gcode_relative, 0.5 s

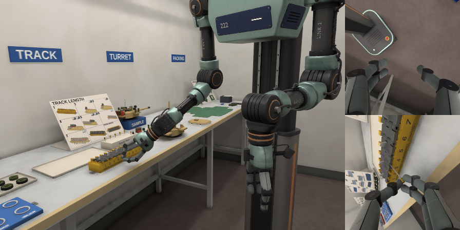R 415 -378 50, 61 -47 -64, -50 39 -77, 0, tips 0 -8 145, 12 8 147, -12 3 144. L 333 235 102, -4 0 -100, 65 76 -2, 62, tips 0 40 146, 12 -39 147, -12 -39 147. Base. Camera 861 568 441, -59 -78 -20, -80 61 -3

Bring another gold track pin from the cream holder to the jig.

T1 G91 G1 X5.0 Y-14.1 Z-0.4
T2 G91 G1 X0.0 Y0.0 Z0.0 A0.0 B0.0 C0.0 S61.3
